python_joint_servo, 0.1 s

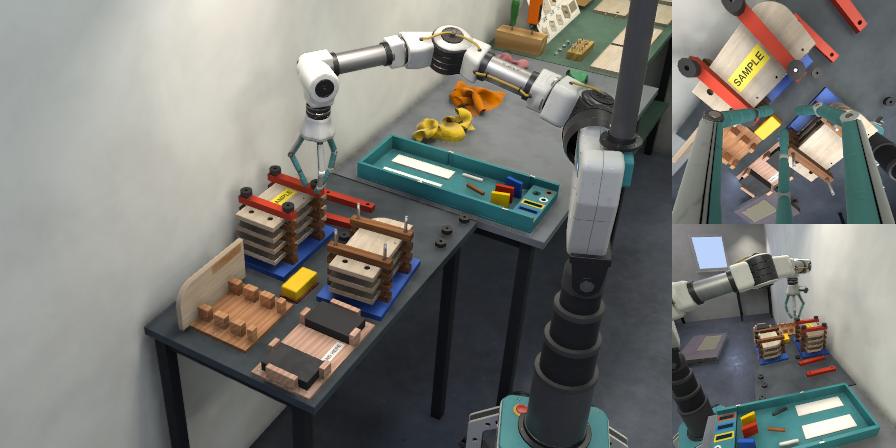R joints 108 22 -109 57 -73 85 37, 689 -104 237, 5 -1 -100, -99 8 -6, 37, tips 0 -25 199, 21 13 199, -21 12 199. Torso joints 362. Base. Camera 239 1746 1437, 17 -80 -57, -98 -21 0
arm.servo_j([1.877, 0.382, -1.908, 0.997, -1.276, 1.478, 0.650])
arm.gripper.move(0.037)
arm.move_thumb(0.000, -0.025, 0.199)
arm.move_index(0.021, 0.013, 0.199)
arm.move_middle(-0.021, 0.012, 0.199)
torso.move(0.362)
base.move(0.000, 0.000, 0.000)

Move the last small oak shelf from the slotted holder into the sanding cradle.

arm.servo_j([1.852, 0.332, -1.936, 0.774, -1.267, 1.500, 0.870])
arm.gripper.move(0.032)
arm.move_thumb(0.000, -0.024, 0.199)
arm.move_index(0.021, 0.012, 0.199)
